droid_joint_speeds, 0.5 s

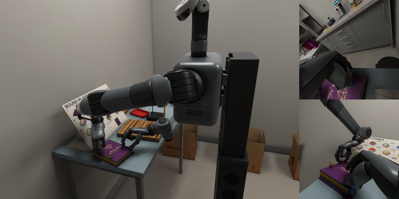R joints 7 43 -75 112 -65 -49 128, 393 30 57, 46 51 -73, 86 -5 51, 19, tips 17 29 123, 25 65 125, 6 65 125, -13 40 66. L joints 75 23 -89 52 -96 104 -12, 529 93 51, 0 0 -100, 55 -83 0, 24, tips 17 -27 124, 25 -67 124, 6 -67 124, -13 -40 67. Torso joints 732. Base. Camera -21 820 639, 31 -88 -35, -95 -31 -5

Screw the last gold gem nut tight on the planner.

[0.00, 0.00, 0.00, 0.00, 0.00, 0.00, 0.00, 0.64, 0.000, 0.000, 0.002, 0.000, 0.000, 0.000, 0.000, 0.000, 0.000, 0.000, 0.000, 0.000, -0.12, -0.03, 0.19, -0.31, 0.27, 0.06, 0.58, 0.90, 0.000, -0.005, -0.002, -0.001, 0.014, 0.000, 0.000, 0.016, 0.000, 0.000, 0.000, 0.000, 0.000, 0.000, 0.000, 0.000]
